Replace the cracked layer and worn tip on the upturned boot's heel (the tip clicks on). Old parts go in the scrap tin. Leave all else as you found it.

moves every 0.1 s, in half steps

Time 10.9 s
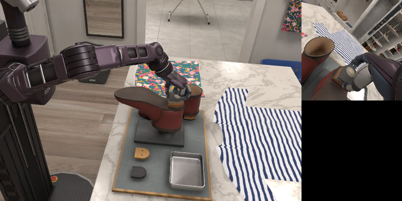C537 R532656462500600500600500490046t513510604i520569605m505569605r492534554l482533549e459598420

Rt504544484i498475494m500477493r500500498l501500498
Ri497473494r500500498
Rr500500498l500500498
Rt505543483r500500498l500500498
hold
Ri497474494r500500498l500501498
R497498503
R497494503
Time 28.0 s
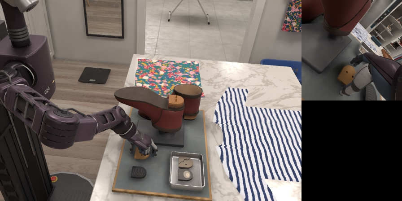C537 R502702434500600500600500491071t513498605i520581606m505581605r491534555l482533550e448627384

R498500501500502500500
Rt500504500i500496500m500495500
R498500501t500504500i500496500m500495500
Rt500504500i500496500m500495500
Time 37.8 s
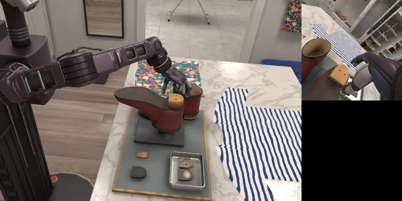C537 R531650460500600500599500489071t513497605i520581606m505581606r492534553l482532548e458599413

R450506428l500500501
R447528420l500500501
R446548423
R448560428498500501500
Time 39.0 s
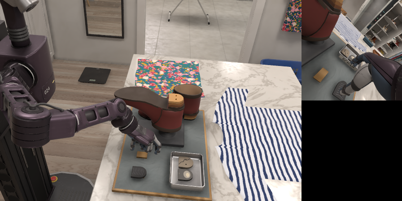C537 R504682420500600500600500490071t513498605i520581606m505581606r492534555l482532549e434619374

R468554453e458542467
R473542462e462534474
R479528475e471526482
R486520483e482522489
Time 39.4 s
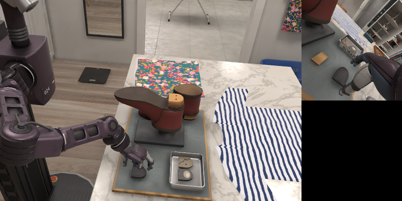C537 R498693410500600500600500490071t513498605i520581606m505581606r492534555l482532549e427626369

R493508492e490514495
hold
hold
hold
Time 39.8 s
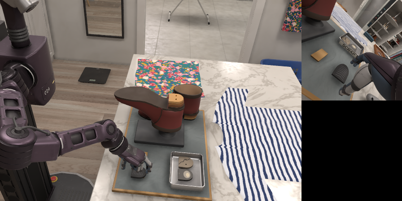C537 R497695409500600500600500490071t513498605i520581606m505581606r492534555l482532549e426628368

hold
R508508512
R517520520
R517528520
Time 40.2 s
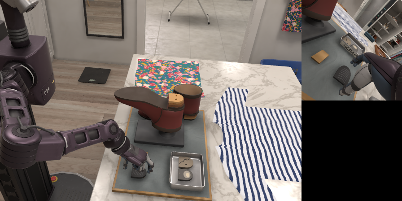C537 R499697411500600500600500490071t513498605i520581606m505581606r492534555l482532549e428628370

R511532513
R504526505
R499518503
R499510503
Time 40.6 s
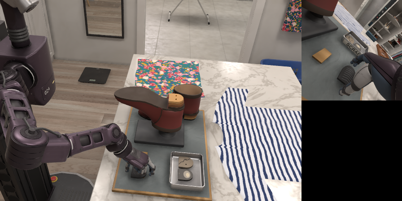C537 R500702411500600500600500490071t513498605i520581606m505581606r492534555l482532549e431631371

hold
hold
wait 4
Rt500503500i500496500m500496500
R498500501
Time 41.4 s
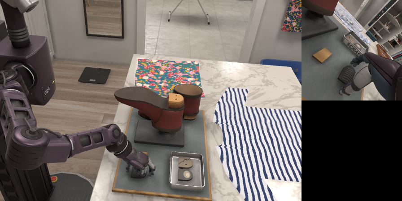C537 R500702412500600500600500490069t513498605i520580606m505580606r492534555l482532549e431631371

Rt500503500i500496500m500496500
Rt500503500i500496500m500495500
Rt500503500i500496500m500495500
Rt500503500i500496500m500495500
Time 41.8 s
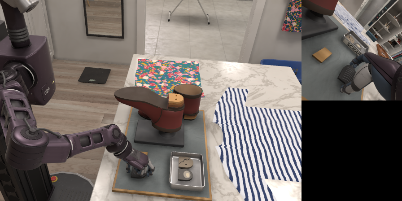C537 R500702411500600500600500490058t513503605i520574606m505573606r492534555l482532549e431631371

Rt500503500i500496500m500495500
Ri500496500m500495500
Rt500503500i500496500m500495500
Ri500496500m500494500
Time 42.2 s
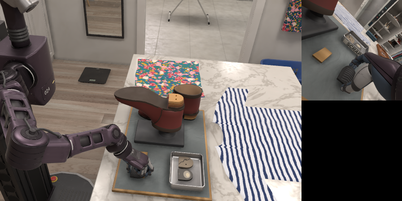C537 R500702411500600500600500490051t513505605i520570606m505568606r492534555l482532549e431631371

Rt500498500i500496500m500499500
Ri500495500
Ri500495500
Rt500504500i500498500m500497499
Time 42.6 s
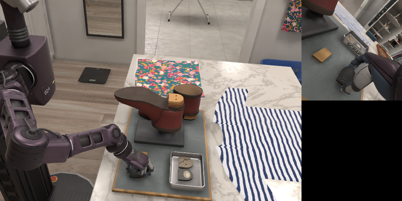C537 R500702411500600500600500490051t513502605i520565606m505567606r492534555l482532549e431631371

Rt501516500i500495499m500492498r500500498l500501499
Rt501525498i499491498m500488497l500500498
R499496503t501527497i499488498m500488497r500500497l501500498
R499492503t501526496i499487497m500487496l501500498
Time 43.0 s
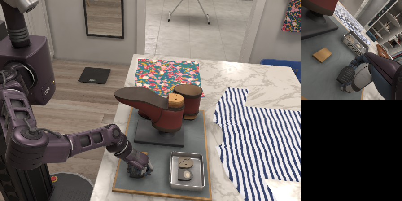C537 R500702411500600500600500490047t513506605i520565605m505565605r492534553l483533547e431631371

R499476503r499500498l501501498
R501460504r499500498l500500498
R506442511t502526496i498488498r500500498l500500498
R512428519
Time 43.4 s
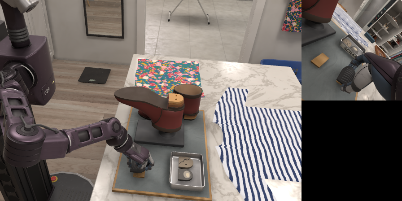C537 R501694412500600500600500490047t513506605i520564605m506565605r492534550l482533545e430628371

R524416534m499487497r500501498l500501498
R534408548e534448529
R542406560
R546406565r500501498l500501499
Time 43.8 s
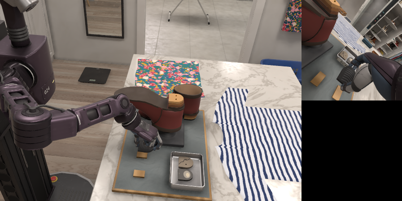C537 R508676422500600500600500490047t513506605i520565605m505565605r492535549l482534543e436619376

R547410569
R549412568
R550416570
R553418573
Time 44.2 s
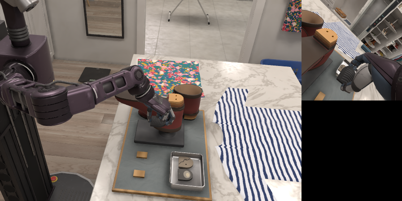C537 R516661433500600500600500490047t513506605i520565605m505565605r492536547l482535543e446610387

R551432576
R552444578e544470578
R546464571
R536482562
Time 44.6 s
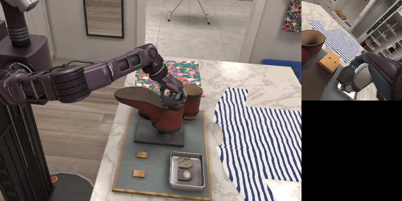C537 R528650449500600500600500490046t513506605i520565605m505565605r492536547l482535543e455604402

R525496545
R515502527
R507502515
R503500510
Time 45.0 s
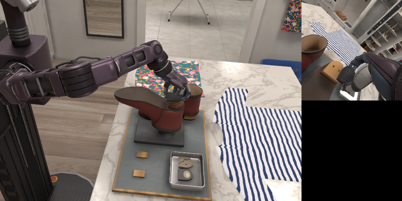C537 R531650454500600500600500490046t513506605i520565605m505565605r492536547l482535543e458604408

hold
hold
R497500503
Rt500526496r500501500
hold
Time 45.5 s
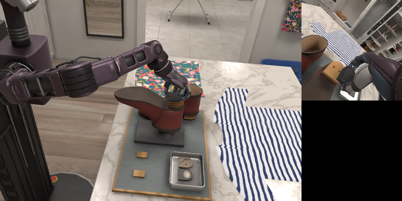C537 R531650454500600500600500490046t513506605i520565605m505565605r492536547l482535543e459604409

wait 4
R497498503
hold
hold
R497498503
hold
hold
R501498516
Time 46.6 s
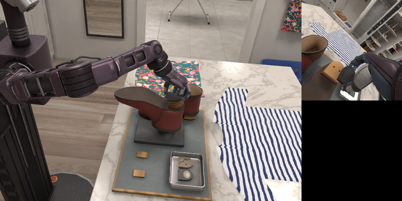C537 R531650454500600500600500490046t512506605i520565605m505565605r492536547l482535543e458604409

R506500532498498501500
R509504541
R508506539
R505508528
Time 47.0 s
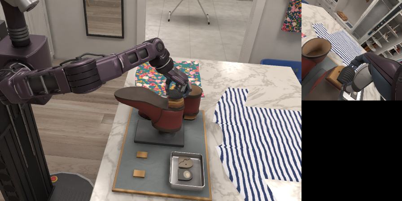C537 R532651460500600499600500491046t512506605i520565605m505565605r492536547l482535543e461605414

R503510516
R501512508
R499512504t502526496i498486497m501487496
R497512503
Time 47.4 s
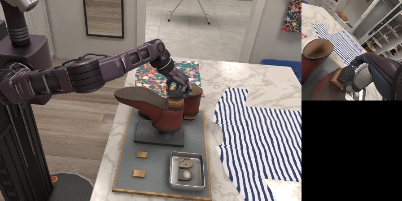C537 R533653462500600499600500491046t512506605i520565605m505565605r492536547l482535543e462606416

R497512503
R497508503
R497506503
hold
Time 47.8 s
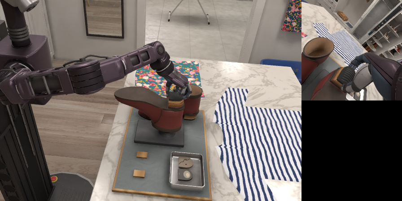C537 R533655462500600499600500491047t513506605i520564605m506565605r492536547l482535543e462607416

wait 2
R499500503t501513499i499493499m500493498
Rt500501500i500500501m500499500
Rt500498500i500502500m500502500
Rt500497500i500504500m500504500
R497498503t500491500i500514500m500514500r500500501l500500501
R497496503t500490500i500515500m500515500r500500503l500499504
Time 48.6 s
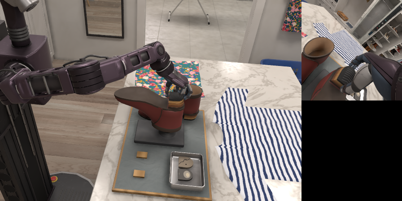C537 R533655462500600499600500491059t513500605i520571606m506571605r492536547l482535543e462607416

R496482501t500497500i500510500m500510500r500499504
R492470502t500502500r500498506l500499502
R472470505l501499503
R452482507r500499503
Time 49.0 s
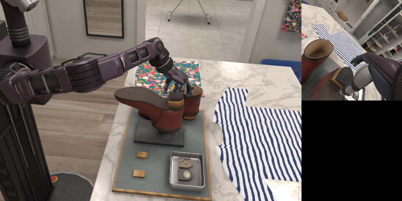C537 R531651463500600499600500491072t513497605i520581606m506581605r492534554l482533547e461605415

R443492506
R447502506502500499500r500500501l500500502
R466512505
R483522505
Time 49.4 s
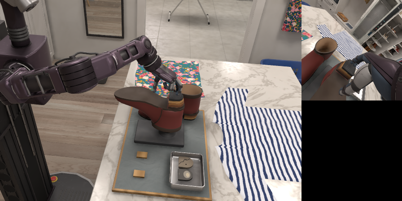C537 R522651463501600500600499491071t513497605i520581606m506581605r492534555l482533550e458602410

R495526504
R499526503e503506501
R499532503
R501536502i500499500
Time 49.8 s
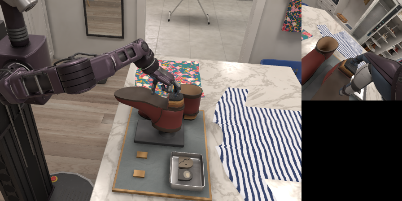C537 R521653463503600500600497491073t513497605i520583606m506583604r492534555l482533550e458603410

R503536503i500498500m500498502
Ri500497500m500497503
Ri500496500m500496503
hold
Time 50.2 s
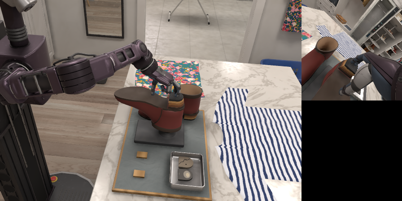C537 R521654463505600500599495491073t513498605i520583605m505583603r492534555l482533550e458603410

Ri500496500m500495504
R503522501i500496501
R503504501i500496501
R502482499m501495504
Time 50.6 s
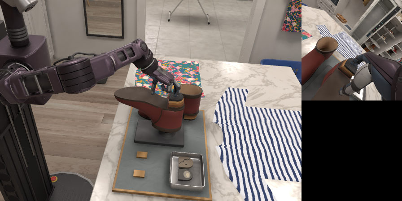C537 R521653464504600500599496491071t513498605i520579605m505582605r492534555l482533550e458602410

R497460499501500510500i500501500m501495503
R484440495i500502500m500497500e477456499
R464432486m500501498e465446488
R452440482m500503498e456446480
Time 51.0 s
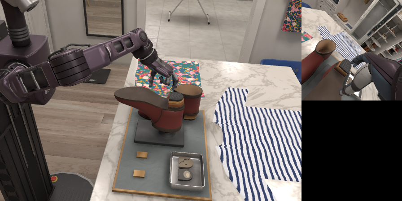C537 R517642461500600500600500491070t513498605i520581606m505578606r492534555l482533550e454596409

R449450478e453452477
R458462480m500502499e459464477
R466472486e471478480
R479484492e483490486
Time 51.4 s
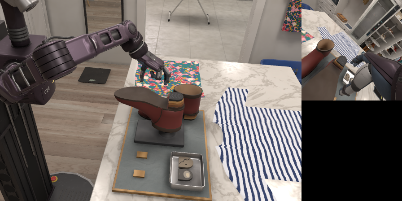C537 R510636458500600500600500491071t513498605i520581606m506581605r492534555l482533550e446588405

hold
hold
R499500503
hold
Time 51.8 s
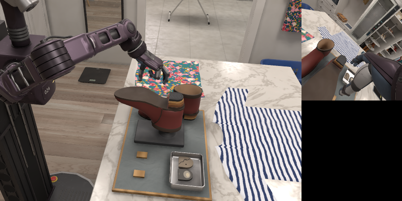C537 R509635457500600500600500491071t513498605i520581606m506581605r492534555l482533550e445588404

hold
hold
hold
hold
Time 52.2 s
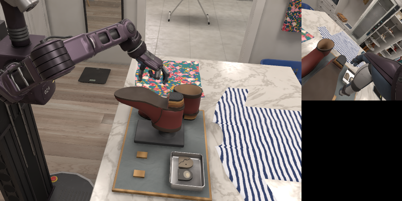C537 R509635457500600500600500491071t513498605i520581606m506581605r492534555l482533550e445588404

done
